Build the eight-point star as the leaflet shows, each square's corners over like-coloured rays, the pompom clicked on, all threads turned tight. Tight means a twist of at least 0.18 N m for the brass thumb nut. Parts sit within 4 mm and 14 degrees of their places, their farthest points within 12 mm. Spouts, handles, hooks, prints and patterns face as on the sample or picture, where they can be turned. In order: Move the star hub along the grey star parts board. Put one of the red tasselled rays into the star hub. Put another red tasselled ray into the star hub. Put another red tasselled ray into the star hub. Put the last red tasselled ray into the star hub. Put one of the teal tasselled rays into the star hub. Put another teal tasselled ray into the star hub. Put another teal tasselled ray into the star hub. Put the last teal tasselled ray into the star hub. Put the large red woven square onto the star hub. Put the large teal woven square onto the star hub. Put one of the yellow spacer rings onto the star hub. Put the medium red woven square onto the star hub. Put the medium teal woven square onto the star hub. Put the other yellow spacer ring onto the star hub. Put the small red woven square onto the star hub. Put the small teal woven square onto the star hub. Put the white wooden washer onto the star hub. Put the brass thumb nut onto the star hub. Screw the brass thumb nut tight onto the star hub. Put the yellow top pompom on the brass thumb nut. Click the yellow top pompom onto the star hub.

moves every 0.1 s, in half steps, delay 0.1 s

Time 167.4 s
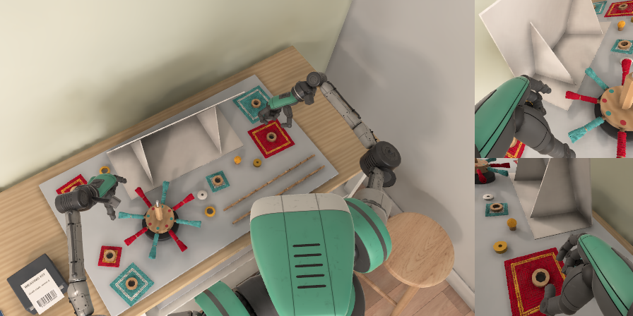C561 R560851471492590456402500518026t516518607i516575607m506544574r490540566l478539559e636817423 L441834394526597496483500402072t515512623i515394624m506456575r490460566l479461559e442803293

R495540475
R496536480
R497528489t501503500i500497500
R499520496t501505500i500495500
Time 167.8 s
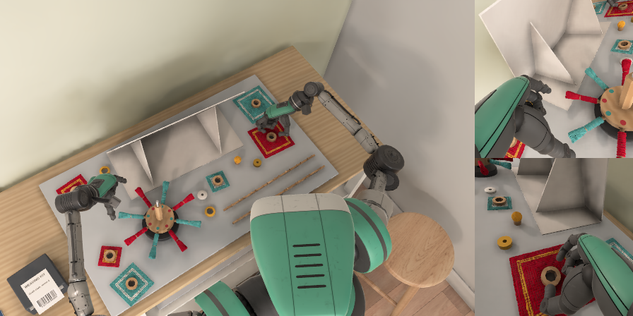C561 R559858467492590457402500518026t516518607i516575607m506544574r490540566l478539559e639819421 L441834394526597496483500402072t515512623i515394624m506456575r490460566l479461559e442803293

R499518497
Ri500495500
R500504500i501495500
Rt499496500i500498500
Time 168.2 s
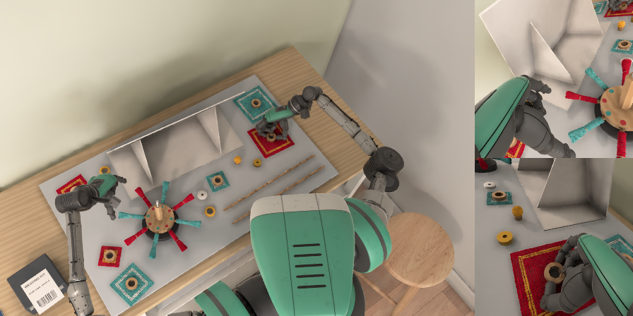C561 R559862466492590457402500518019t517523607i517570608m506544574r490540566l478539559e639820420 L441834395526597496483500402072t515512623i515394624m506456575r490460566l479461559e442803293

Rt500501499i501497499m500500499r500500499
Rt500506498i501494497m500500497r500500497l501500497
Rt501510497i502491496
Rm500500497r500500497
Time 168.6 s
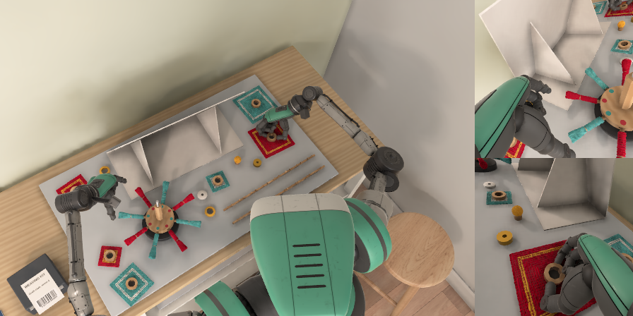C561 R559862466492590457402500518018t517522606i518568607m506544573r490540565l478539559e639820420 L441834394526597496483500402072t515512623i515394624m506456575r490460566l479461559e442803293

Rt501511497i502488496m500500497r500500497l501501498
Rm500500497l501501498
Rm500500497r500500497l500501498
Rm500500497l500500498
